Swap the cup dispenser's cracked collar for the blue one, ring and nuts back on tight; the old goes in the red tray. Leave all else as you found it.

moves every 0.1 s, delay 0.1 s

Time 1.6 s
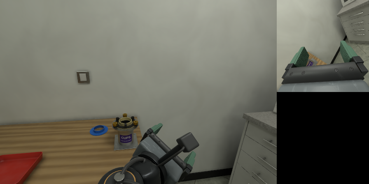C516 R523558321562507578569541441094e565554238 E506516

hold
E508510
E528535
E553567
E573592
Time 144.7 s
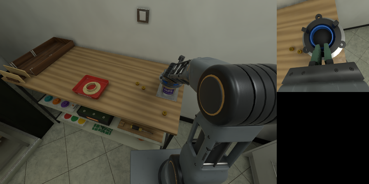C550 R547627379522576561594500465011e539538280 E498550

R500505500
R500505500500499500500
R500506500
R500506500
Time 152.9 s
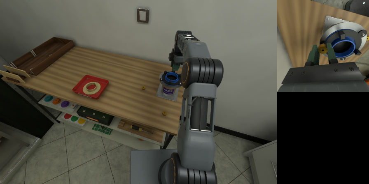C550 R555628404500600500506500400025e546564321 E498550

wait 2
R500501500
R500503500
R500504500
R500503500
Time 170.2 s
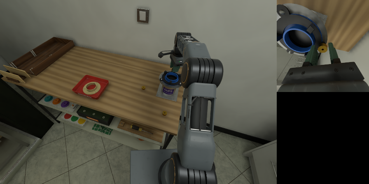C550 R555630404500600500474500597033e546564321 E498550

R500500500500439499500
R500500500500439499500
R500500500500440498500
R500500500499440498500
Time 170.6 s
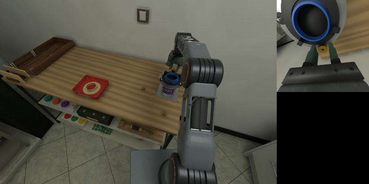C550 R555630404499600500408499540033e546564321 E498550

R499500500499440499500
R500500500499440499500
R500499499500440499500
R500500500500439499500
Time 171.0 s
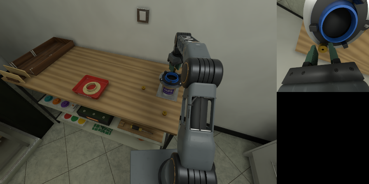C550 R555630404500600500411500454033e546564321 E498550

R500500500500439499500
R500500500500440499500
R500500500500440498500
R500500500500440498500
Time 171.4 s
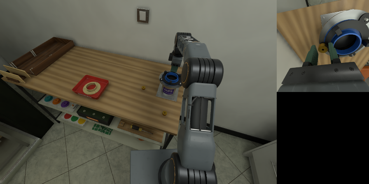C550 R555630404499600500481500402033e546564321 E498550

R500500500499440499500
R500500500499439499500
R501500500500439499500
R500500500500444499484
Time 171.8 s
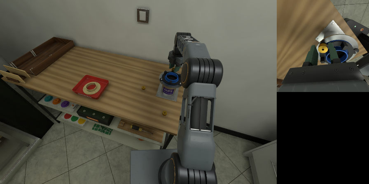C550 R555630404500600500556500417033e546564321 E498550

R500500500500466499500
R500500500500493500500
R500500500500524500500
R500499500500548501500
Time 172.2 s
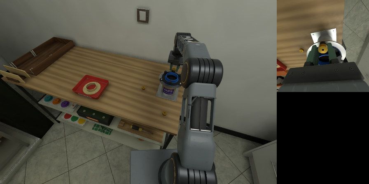C550 R555630404500600500594500466028e546564321 E498550

R500500500500558501500
R500500500501560501500
R500500500501561501490
R500500500501561502500
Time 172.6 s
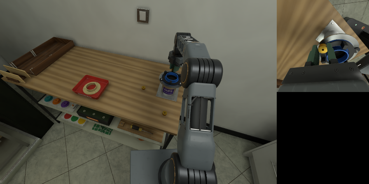C550 R555630404500600499542499409025e546564321 E498550

R500500500501560502500
R500500500501560501500
R500500500501561501500
R500500500501561501500
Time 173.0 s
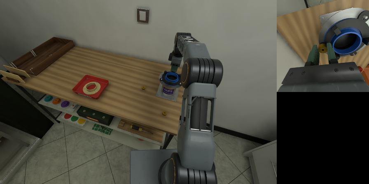C550 R555630404500600499455499411025e546564321 E498550

R500500501501560501500
R500500501501560501500
R500500501501560501500
R500500501501561502500
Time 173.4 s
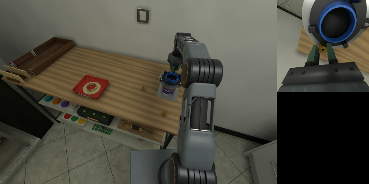C550 R555630404500600500402500480025e546564321 E498550

R500500501501561502500
R500500501501560502500
R500500501501560502500
R501500501501561502500
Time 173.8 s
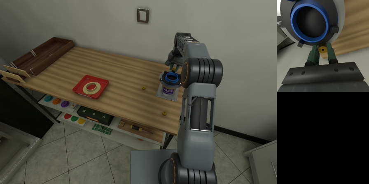C550 R555630404500600500417501555025e546564321 E498550

R501500501501561501500
R501500500502560501500
R501500500502560501500
R501500500501561501500
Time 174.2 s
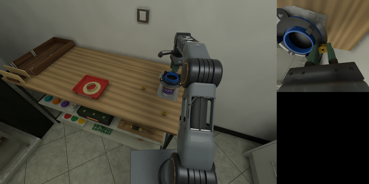C550 R555630404500600499491501600025e546564321 E498550

R501500500501561501500
R501500500501560501500
R501500500501560501500
R500500500501556501500
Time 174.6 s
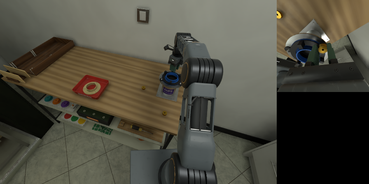C550 R555630404500600500579500561025e546564321 E498550

R500500500500536500500
hold
R500500500500502500500
hold
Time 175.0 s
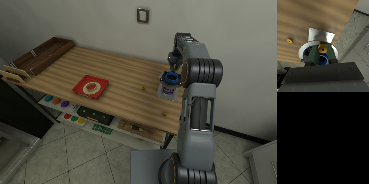C550 R555630404500600500599500511025e546564321 E498550

R501500500500500500510
R501500500500499500508
R501499500500494500500
R500499500500474500500
R500500500500452499500
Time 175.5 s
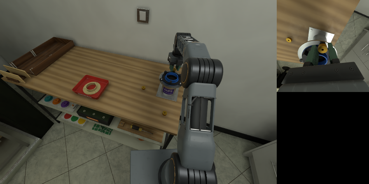C550 R555630404500600500598500519033e546564321 E498550

R500500500500442499500
R500500500499440499500
R500500500499439499500
R499500500500439499500
